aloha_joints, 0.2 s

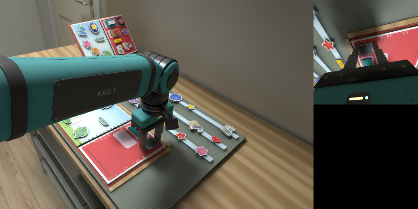R joints -7 4 101 0 74 -78, 688 80 40, 1 0 -100, -100 8 -1, 48. Camera 345 -199 492, 64 50 -59, 66 -74 9
[-0.126, 0.071, 1.771, 0.003, 1.290, -1.363, 0.43]

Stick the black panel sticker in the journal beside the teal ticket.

[-0.126, 0.069, 1.763, 0.003, 1.300, -1.363, 0.51]
